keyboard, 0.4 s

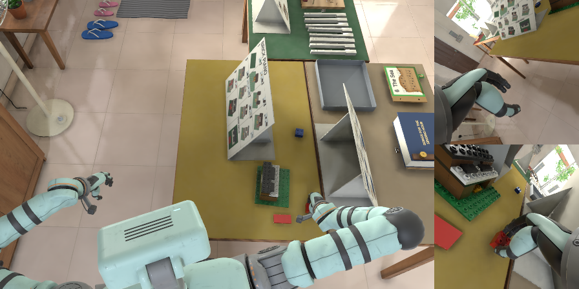R 341 1198 454, 0 100 0, 15 0 99, 27, tips 13 20 104, 18 59 105, 3 60 105. L -369 1055 458, 0 100 0, -40 0 -92, 39, tips 12 -13 104, 18 -65 105, 3 -65 105. Base. Camera 2014, 0 86 52, 100 0 0

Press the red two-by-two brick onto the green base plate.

R> a39 r35 w47 x15
